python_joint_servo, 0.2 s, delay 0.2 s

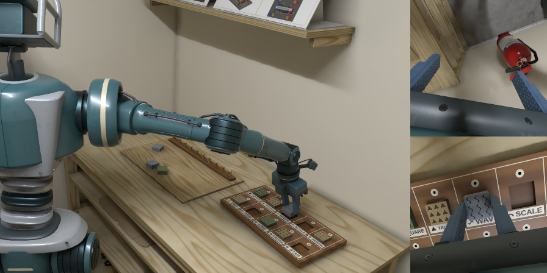R joints 86 118 -115 74 -83 49 14, 114 -770 936, 13 -22 -97, -86 -50 0, 37. L joints 157 37 -113 101 -36 102 -121, 317 156 1373, 0 0 -100, 0 100 0, 110. Torso joints 490. Base. Camera -1032 -379 1688, 91 -8 -41, -7 -100 5
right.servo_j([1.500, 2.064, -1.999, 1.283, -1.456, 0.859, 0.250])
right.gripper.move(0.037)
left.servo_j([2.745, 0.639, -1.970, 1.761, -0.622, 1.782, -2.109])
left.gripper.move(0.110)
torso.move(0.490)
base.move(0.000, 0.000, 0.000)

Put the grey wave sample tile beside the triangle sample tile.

right.servo_j([1.502, 2.063, -2.012, 1.286, -1.455, 0.848, 0.253])
right.gripper.move(0.020)
